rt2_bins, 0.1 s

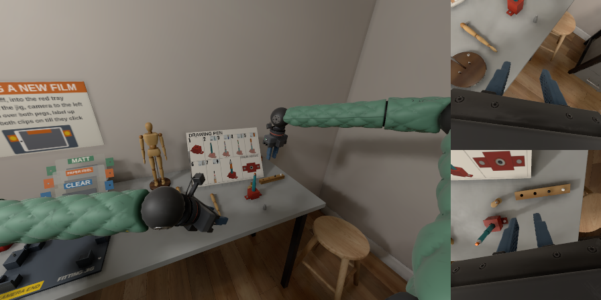R 730 -577 176, 12 1 -99, 2 -100 -1, 26. L 504 -183 157, 28 -69 -67, -93 -37 0, 51. Camera 144 -44 555, 82 -39 -41, -42 -91 0

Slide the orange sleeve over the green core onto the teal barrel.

0 139 113 129 128 124 127 194 128 128 128 128 128 128 136
